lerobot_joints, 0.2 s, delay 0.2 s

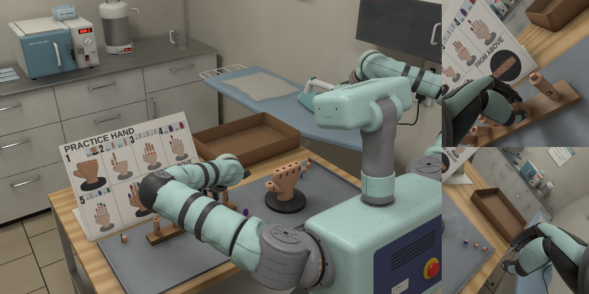R joints 95 98 -62 105 119 -85 52, 517 -364 274, 0 0 -100, 100 9 0, 28, tips 13 19 104, 18 60 105, 3 60 105. L joints 101 50 -93 104 82 -87 125, 567 111 57, 0 -1 -100, -97 -25 0, 15, tips 13 -26 104, 18 -53 105, 4 -53 105. Torso joints 203. Base. Camera -397 649 881, 75 -45 -49, -53 -85 -3
{"right_j1.pos": 94.8, "right_j2.pos": 98.4, "right_j3.pos": -61.9, "right_j4.pos": 104.8, "right_j5.pos": 118.5, "right_j6.pos": -84.6, "right_j7.pos": 52.3, "right_grip.pos": 35, "right_thumb_x.pos": 12.5, "right_thumb_y.pos": 19.3, "right_thumb_z.pos": 104.2, "right_index_x.pos": 17.7, "right_index_y.pos": 59.7, "right_index_z.pos": 105.0, "right_middle_x.pos": 3.5, "right_middle_y.pos": 59.9, "right_middle_z.pos": 105.0, "left_j1.pos": 100.6, "left_j2.pos": 50.3, "left_j3.pos": -92.7, "left_j4.pos": 104.2, "left_j5.pos": 82.0, "left_j6.pos": -87.3, "left_j7.pos": 125.0, "left_grip.pos": 18, "left_thumb_x.pos": 12.6, "left_thumb_y.pos": -25.7, "left_thumb_z.pos": 104.2, "left_index_x.pos": 17.9, "left_index_y.pos": -52.5, "left_index_z.pos": 105.2, "left_middle_x.pos": 3.6, "left_middle_y.pos": -53.3, "left_middle_z.pos": 104.8, "t1.pos": 203.3, "forward.pos": 0.0, "left.pos": 0.0, "turn_left.pos": 0.0}

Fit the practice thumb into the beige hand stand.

{"right_j1.pos": 94.8, "right_j2.pos": 98.5, "right_j3.pos": -61.9, "right_j4.pos": 104.9, "right_j5.pos": 118.6, "right_j6.pos": -84.5, "right_j7.pos": 52.2, "right_grip.pos": 35, "right_thumb_x.pos": 12.7, "right_thumb_y.pos": 19.0, "right_thumb_z.pos": 104.2, "right_index_x.pos": 17.7, "right_index_y.pos": 59.8, "right_index_z.pos": 105.0, "right_middle_x.pos": 3.5, "right_middle_y.pos": 60.4, "right_middle_z.pos": 105.2, "left_j1.pos": 105.8, "left_j2.pos": 51.8, "left_j3.pos": -90.7, "left_j4.pos": 105.1, "left_j5.pos": 89.3, "left_j6.pos": -90.9, "left_j7.pos": 124.0, "left_grip.pos": 0, "left_thumb_x.pos": 13.7, "left_thumb_y.pos": -34.4, "left_thumb_z.pos": 101.7, "left_index_x.pos": 17.2, "left_index_y.pos": -45.4, "left_index_z.pos": 103.1, "left_middle_x.pos": 3.6, "left_middle_y.pos": -51.5, "left_middle_z.pos": 104.1, "t1.pos": 203.3, "forward.pos": 0.0, "left.pos": 0.0, "turn_left.pos": 0.0}
